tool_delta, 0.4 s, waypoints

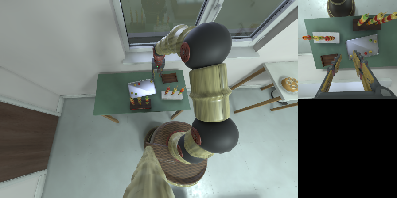R 68 763 509, 1 100 1, -100 1 -5, 43. Base. Camera 1083, 0 93 36, 100 0 0

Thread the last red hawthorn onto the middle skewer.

R446600582499500552500 B500500500
